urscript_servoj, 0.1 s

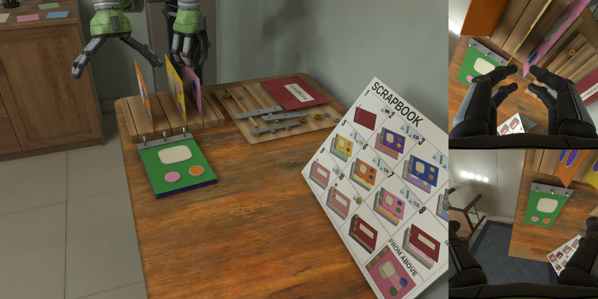R joints 15 -11 63 72 53 -132 -69, 552 -295 242, 34 0 -94, -24 97 -9, 126, tips 18 -101 127, 18 101 129, -18 102 129, -18 -103 128. L joints -36 8 62 42 61 -148 45, 473 -92 217, -1 -1 -100, -61 79 0, 18, tips 18 17 147, 18 -17 147, -18 -17 147, -18 17 147. Torso joints 741. Base. Camera 1465 -311 654, -77 24 -59, 30 95 0
servoj([0.2553, -0.1869, 1.0974, 1.2554, 0.9315, -2.3040, -1.1989]) # right
rq_move(0) # right
set_thumb([0.018, -0.101, 0.127]) # right
set_index([0.018, 0.101, 0.129]) # right
set_middle([-0.018, 0.102, 0.129]) # right
set_ring([-0.018, -0.103, 0.128]) # right
servoj([-0.6369, 0.1422, 1.0799, 0.7358, 1.0580, -2.5785, 0.7776]) # left
rq_move(218) # left
set_thumb([0.018, 0.017, 0.147]) # left
set_index([0.018, -0.017, 0.147]) # left
set_middle([-0.018, -0.017, 0.147]) # left
set_ring([-0.018, 0.017, 0.147]) # left
set_torso([0.741])
set_base([0.000, 0.000, 0.0000])

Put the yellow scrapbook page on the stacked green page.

servoj([0.2572, -0.1849, 1.0959, 1.2536, 0.9320, -2.3031, -1.2002]) # right
set_index([0.018, 0.102, 0.128]) # right
servoj([-0.6381, 0.1458, 1.0773, 0.7341, 1.0567, -2.5775, 0.7775]) # left
rq_move(219) # left
